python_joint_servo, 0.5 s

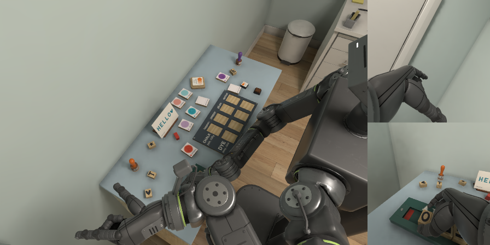R joints 30 -1 -80 91 -6 -62 99, 373 225 887, -3 56 -83, 100 4 0, 28, tips 12 11 104, 12 67 105, 6 37 56, -8 35 50, -18 34 45. L joints 44 119 -22 143 -144 81 -16, 406 456 1394, 96 16 -23, 11 -97 -20, 60, tips 13 11 103, 13 -88 104, 5 -37 62, -9 -34 56, -18 -33 51. Torso joints 820. Base. Camera 219 455 1828, 31 -44 -84, -84 -54 -3
right.servo_j([0.527, -0.013, -1.400, 1.596, -0.099, -1.091, 1.725])
right.gripper.move(0.028)
right.move_thumb(0.012, 0.011, 0.104)
right.move_index(0.012, 0.067, 0.105)
right.move_middle(0.006, 0.037, 0.056)
right.move_ring(-0.008, 0.035, 0.050)
right.move_little(-0.018, 0.034, 0.045)
left.servo_j([0.769, 2.080, -0.390, 2.491, -2.520, 1.413, -0.284])
left.gripper.move(0.060)
left.move_thumb(0.013, 0.011, 0.103)
left.move_index(0.013, -0.088, 0.104)
left.move_middle(0.005, -0.037, 0.062)
left.move_ring(-0.009, -0.034, 0.056)
left.move_little(-0.018, -0.033, 0.051)
torso.move(0.820)
base.move(0.000, 0.000, 0.000)

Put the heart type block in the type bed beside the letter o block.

right.servo_j([0.596, 0.126, -1.266, 1.788, -0.076, -1.272, 1.756])
right.gripper.move(0.029)
right.move_thumb(0.012, 0.009, 0.104)
right.move_index(0.012, 0.068, 0.105)
right.move_middle(0.005, 0.037, 0.061)
right.move_ring(-0.008, 0.035, 0.054)
right.move_little(-0.017, 0.033, 0.050)
left.servo_j([0.769, 2.080, -0.388, 2.490, -2.518, 1.413, -0.286])
left.move_thumb(0.013, 0.010, 0.103)
left.move_index(0.013, -0.089, 0.104)
